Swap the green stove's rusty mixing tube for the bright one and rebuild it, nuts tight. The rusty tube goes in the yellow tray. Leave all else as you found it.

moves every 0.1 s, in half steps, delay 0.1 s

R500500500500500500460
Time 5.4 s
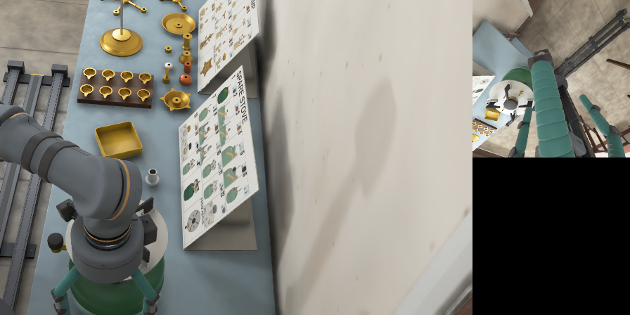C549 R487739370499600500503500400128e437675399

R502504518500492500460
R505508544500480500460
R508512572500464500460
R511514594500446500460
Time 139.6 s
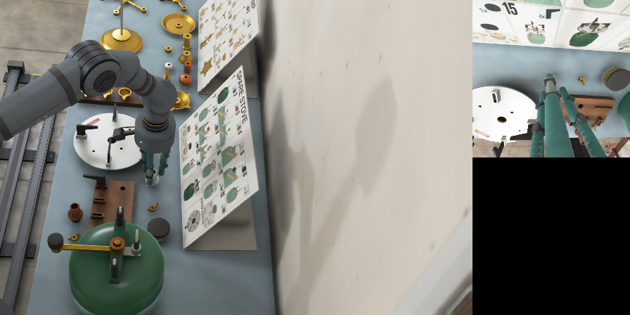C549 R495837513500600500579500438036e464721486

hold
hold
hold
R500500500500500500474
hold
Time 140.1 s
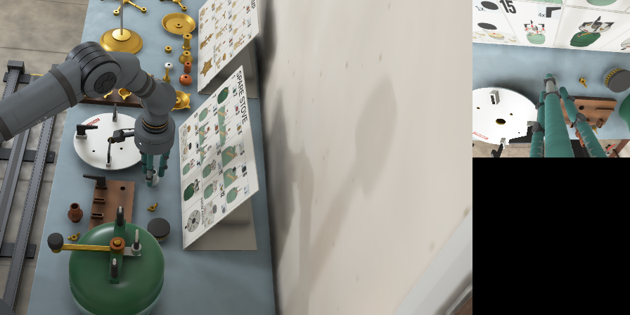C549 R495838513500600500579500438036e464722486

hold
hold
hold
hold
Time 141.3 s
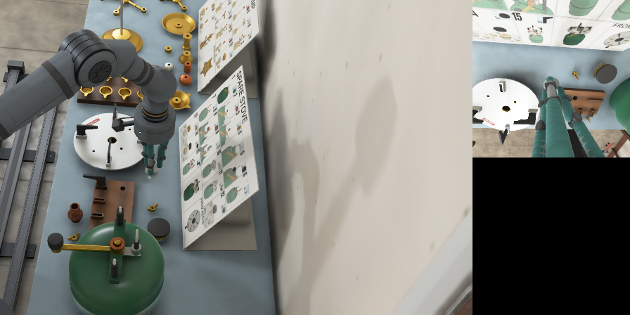C549 R495821510501600501579500438022e460705478

R489406422
R490406418
R487406417
R487404417499502502500
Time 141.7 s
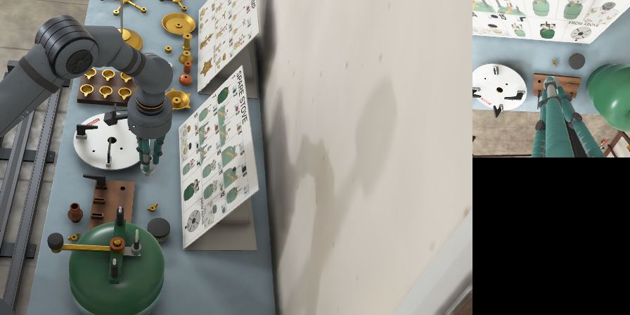C549 R493800493501600501579500438022e453688462

R488404419
R489406416
R489410414
R488414410
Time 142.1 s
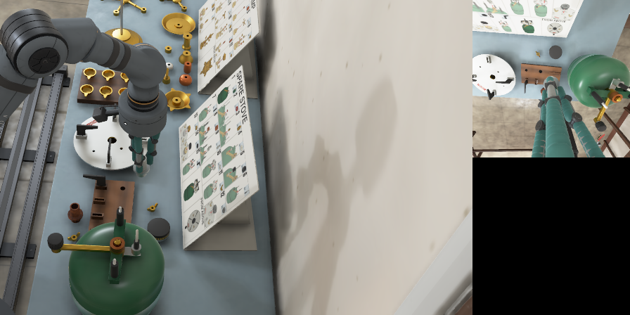C549 R490778475501600501578500438022e442675446

R488420404499502502500
R486430396
R487448390
R486472388498502500500
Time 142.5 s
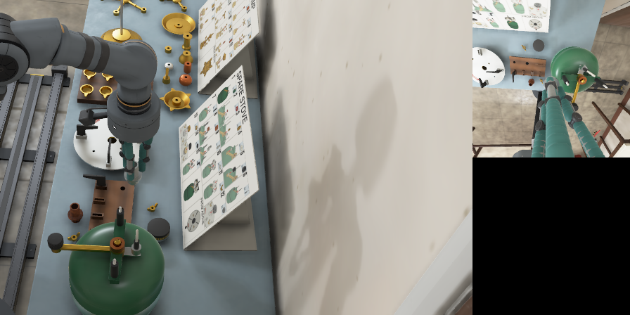C549 R487762454500600501578500437022e432669431

R487494392
R487514406e486502452
R492534434e497506466
R496550470498500500500e511508487
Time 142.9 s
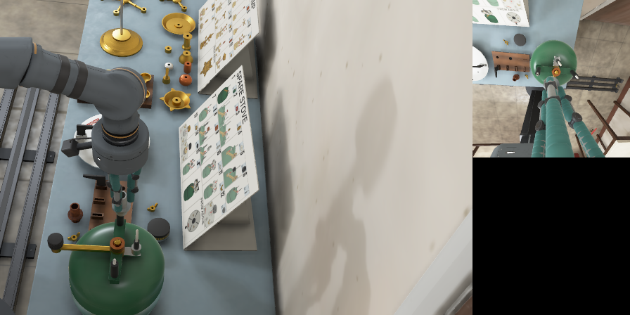C549 R483762432500600501577500436022e428669421

R500556492
R502548500
R500532500
hold
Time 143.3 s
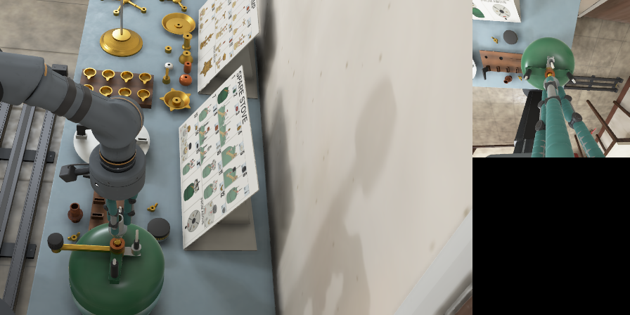C549 R483773429499600500577500436022e432671421

hold
hold
hold
R500506500
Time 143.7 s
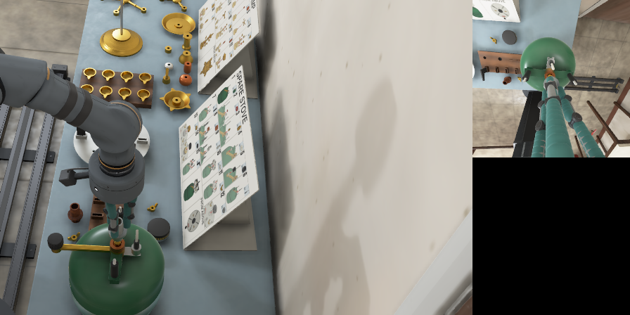C549 R483774429500600500577500436022e432671421

R500512500
R500514500
R500514500
R500514500
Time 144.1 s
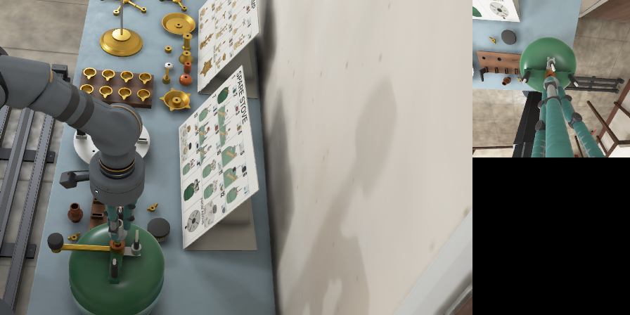C549 R483777429500600500577500436022e433672421

R500512500
R500508500
hold
hold
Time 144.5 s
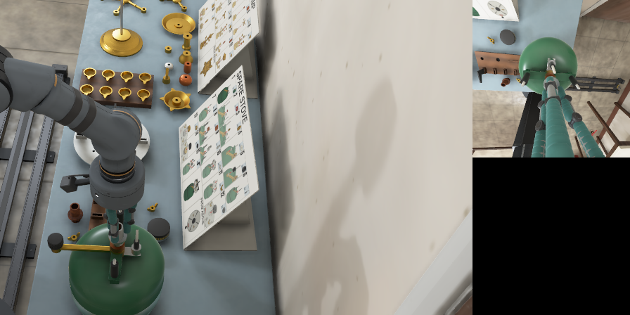C549 R483779429500600500577500436022e434672421

R500498500
hold
R500502500
R500504500
R500506500
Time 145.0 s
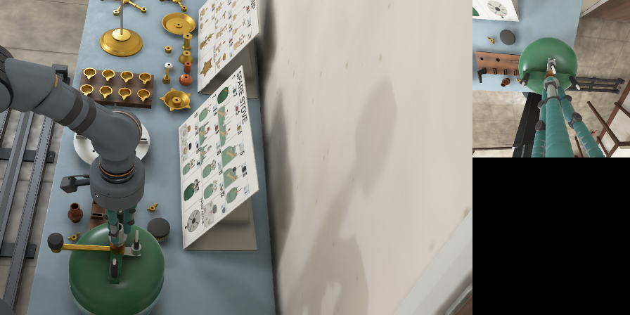C549 R483780429500600500577500436022e435672421

R500506500
hold
hold
R500502500500500500538
hold
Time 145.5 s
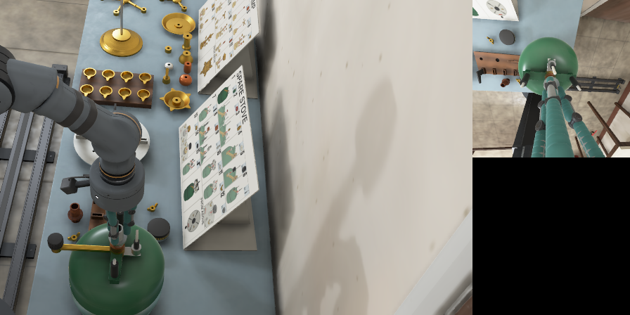C549 R483780429500600500577500436022e435672421

hold
hold
hold
hold
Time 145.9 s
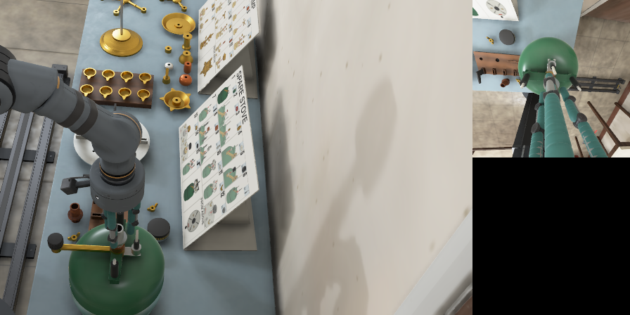C549 R483781429500600500577500436048e435673421

hold
hold
R500494500
R500470500
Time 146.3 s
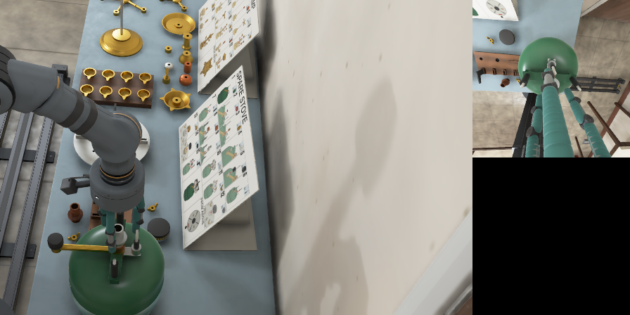C549 R483781429500600500577500436060e435672421

R500442502
R499416511500504500500
R501410527500510500500
R503442569499518502500
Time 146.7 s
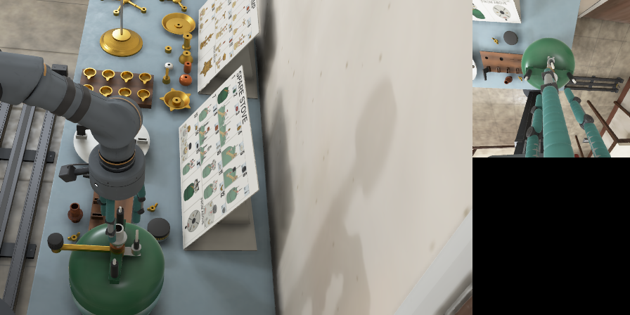C549 R483766431500600500576500435060e428669422

R505486608499526504500
R505520627499532504500
R504538623499534504500
R503546617500538502500
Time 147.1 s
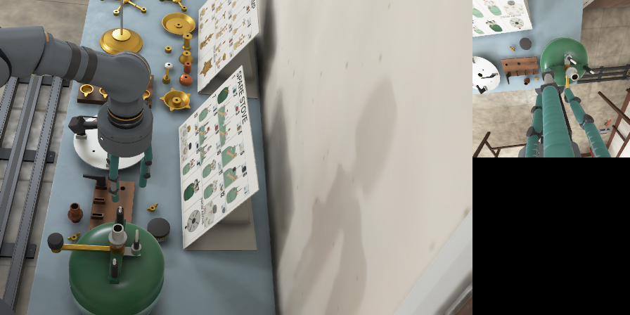C549 R484764454498600499560501420060e435671436

R502554615500542502500
R504560614500544502500
R506564612500546502500
R505564610500546500500e538546577
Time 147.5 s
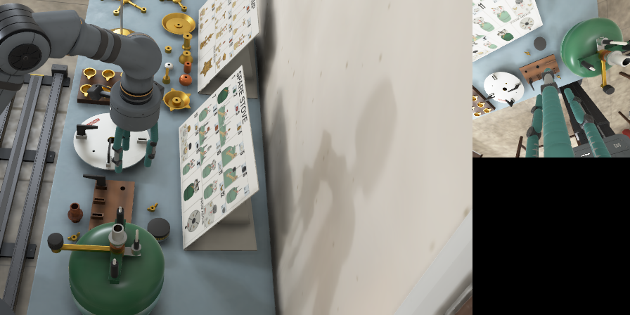C549 R485777479496600499532500405060e444677454

R505564610500546500500e535550580
R503564611500546502500
R504566613500544500500
R506566614500542500500
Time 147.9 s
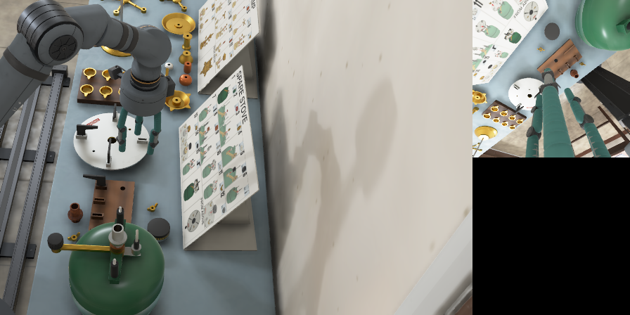C549 R486789500493600499501499400060e451686469

R506564612500540500500
R505564610500538500500
R505566610500534500500
R507564599501528498500
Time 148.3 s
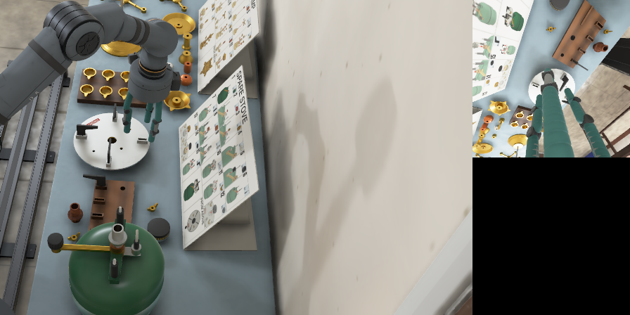C549 R487805528491600498467496406060e457707494

R507564583501522498500
R506562554501514498500
R504558526501506498500
R506534509
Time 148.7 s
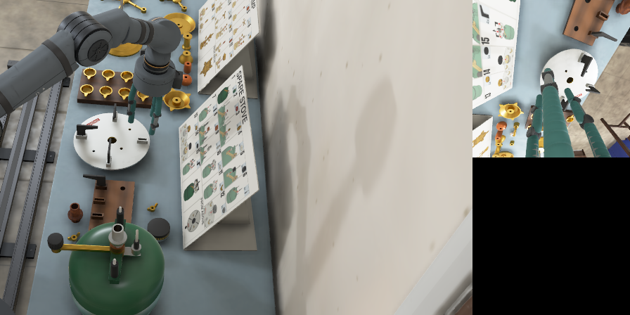C549 R488819543491600498454494411060e457722505

R504510501
hold
R500500500502500500500
hold
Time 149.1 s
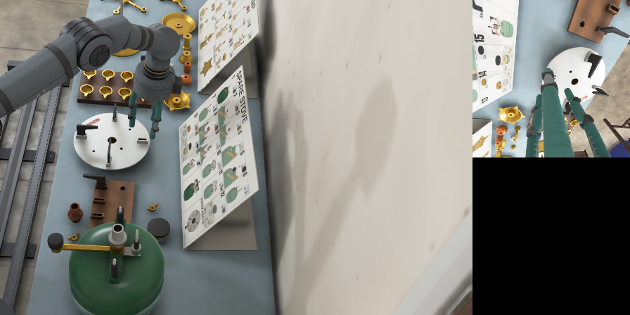C549 R488822543492600499454496411060e457723505

hold
R502522500
R500544500
R500550502498500500500
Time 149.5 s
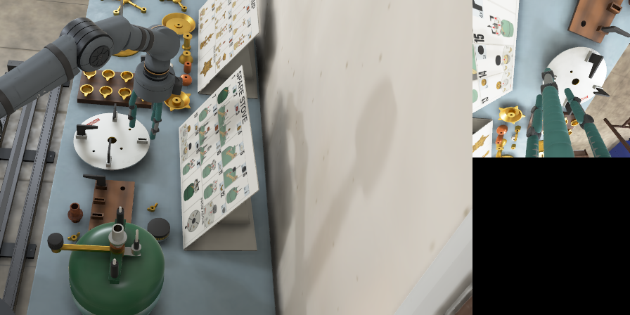C549 R488826543492600500454496411060e458726506

R502544501
R500536502
R500532500
R502526501
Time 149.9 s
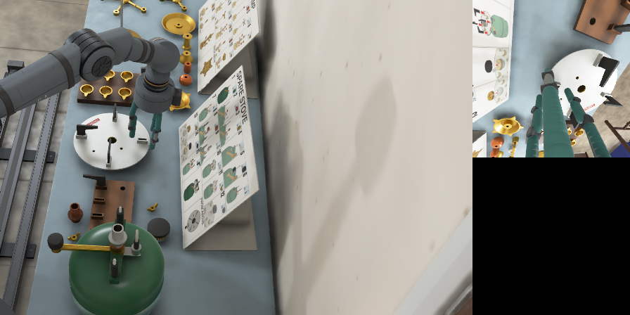C549 R488835544491600499454495411060e458734507

R502520501
R500510502
R500502500
hold
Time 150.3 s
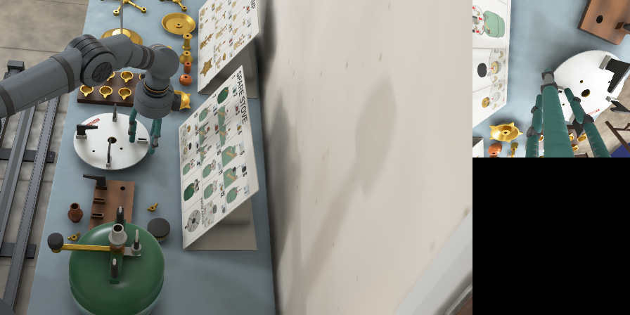C549 R488838544491600499454495411060e458736508

hold
R500500500500502500460
R500500500500500500460
R500500500500500500460
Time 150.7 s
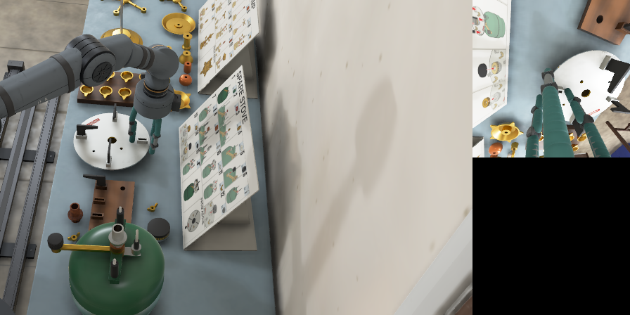C549 R488838543491600499453495412057e458736507

R500500500500500500460
R500500500500500500460
R500500502500500500490
R500500502500500500490
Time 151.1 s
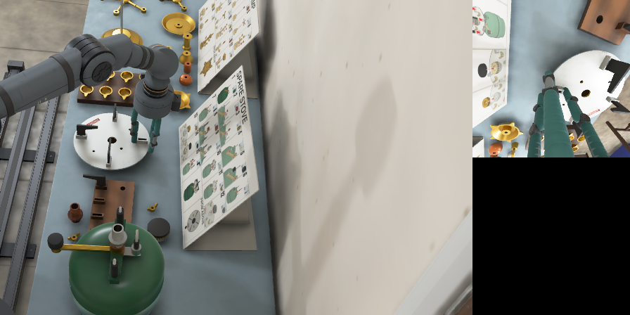C549 R488838543492600499454495412049e458736508

R500500500500500500490
hold
R500492500
R500482500
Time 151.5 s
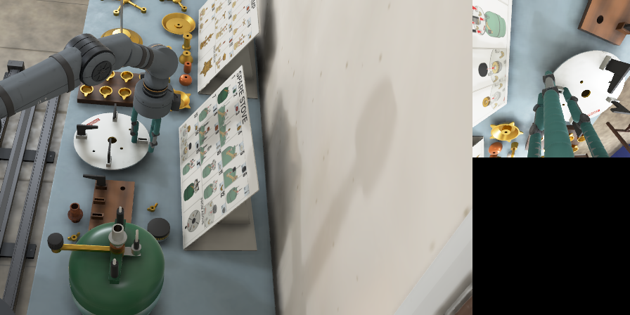C549 R488838544492600499454495411048e458735507

R498468499
R495464497
R495472497
hold
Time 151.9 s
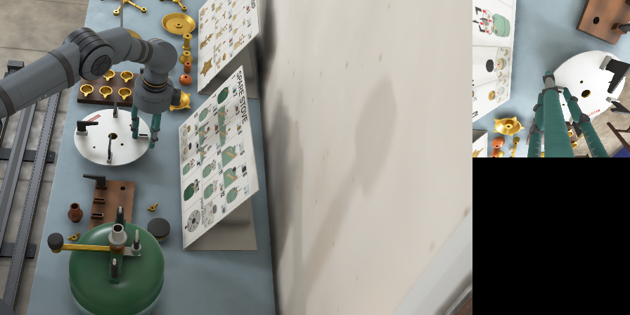C549 R489833544494600499454496411048e458730507

hold
hold
R498496499500502506500
hold
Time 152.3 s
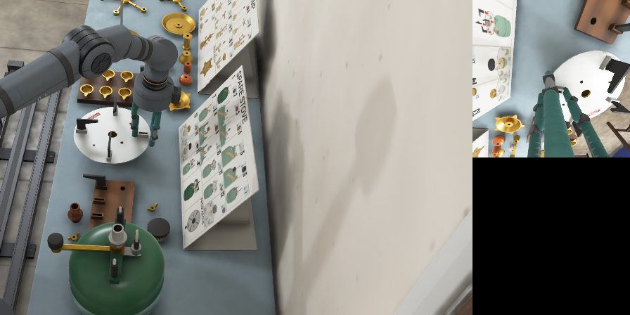C549 R489832544493600499454496412048e458730507

R497480497
R497450495501498504500
R498424484501494504500
R501412465499490504500
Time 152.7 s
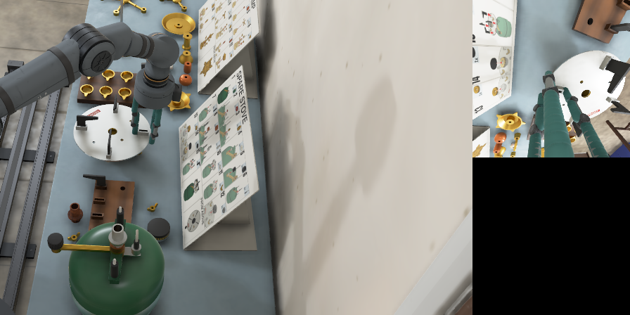C549 R489825544493600499454496411048e457723505

R503412448499488504500
R504414435499486504500
R503416429500484506500e498432436
R504416427500482506500e498438436
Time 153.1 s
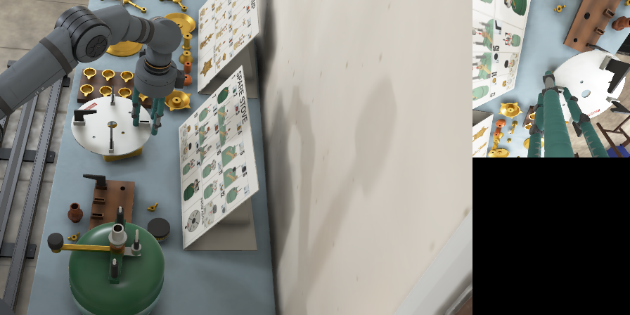C549 R490807532493600499464496407048e457705494

R506418426499480504500e495442439
R507418428499480504500e492444442
R505418429497478505500e488450445
R504420427497478505500e488456445
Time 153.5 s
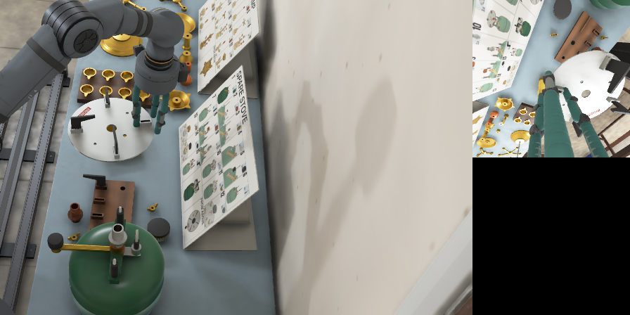C549 R492789516493600498479497402048e454692480

R507426422497478505500e488460443
R508432418497478505500e488464443
R508438411497478505500e489468441
R509446407497478505500e489474439
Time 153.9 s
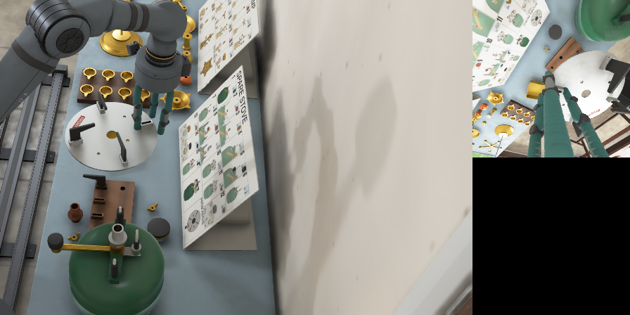C549 R493775502494600497495496400048e451684470

R510458402499478504500e491478438
R511468398497480505500e493484438
R510480392497480505500
R510490394497482505500
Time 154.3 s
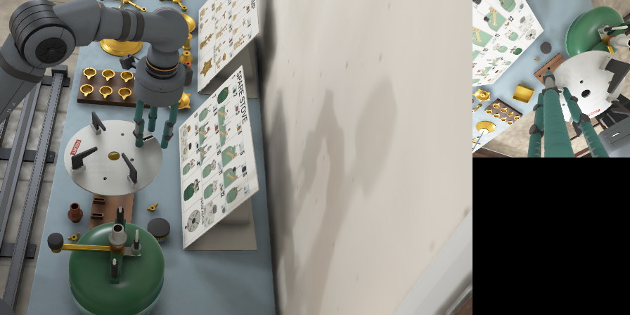C549 R496764478494600496514497401048e448677452

R512494394497484505500
R510498401495486505500
R507506414495490503500
R505516431497492503500
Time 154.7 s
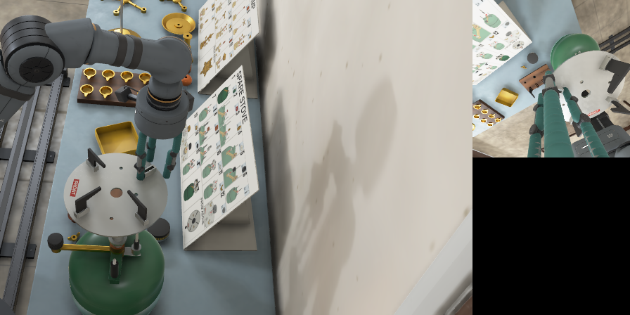C549 R498764455494600495527497404048e447676440

R503526454497494503500
R500534477
R499528496
R498512500
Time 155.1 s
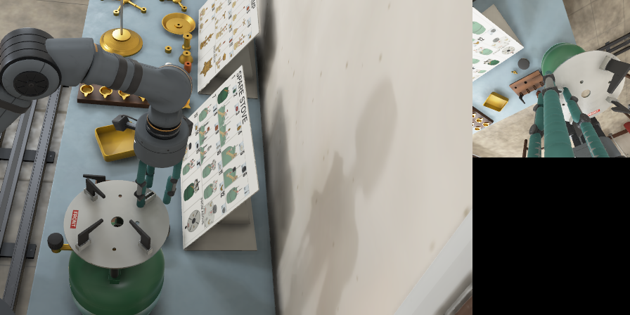C549 R499771446494600495530497405048e449677437

hold
hold
hold
R498496500494500501500
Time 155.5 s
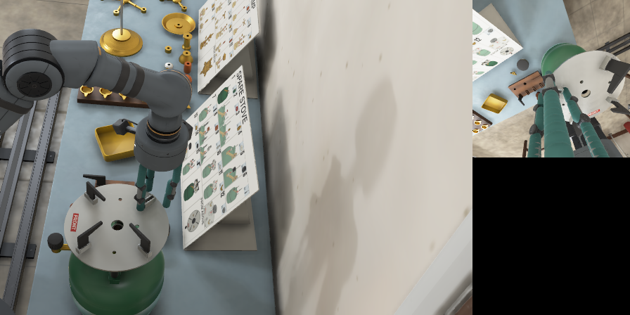C549 R499772446494600495530497405048e449677437

R498498500
R500502500
R500506498
R500506498
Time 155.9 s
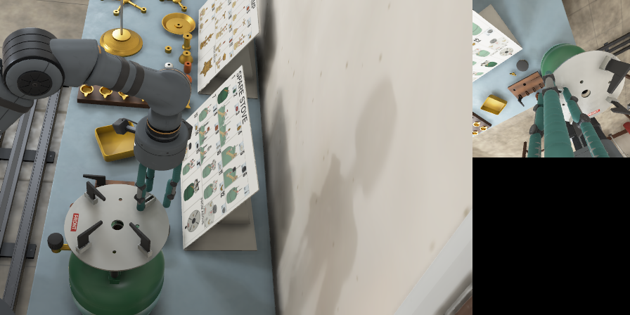C549 R499773447495600494530496405048e449678438

R498506500
R498504500
R498502500
R498500499
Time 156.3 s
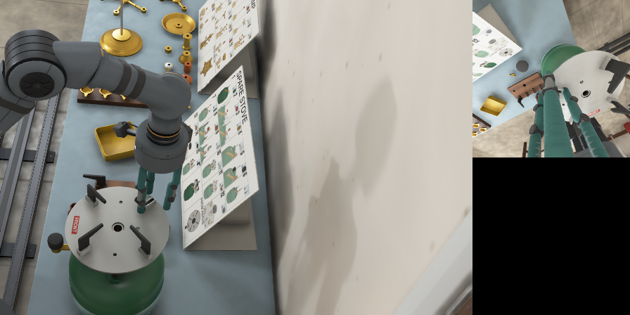C549 R499775447495600494530496405048e450678438

hold
hold
hold
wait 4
R496504499
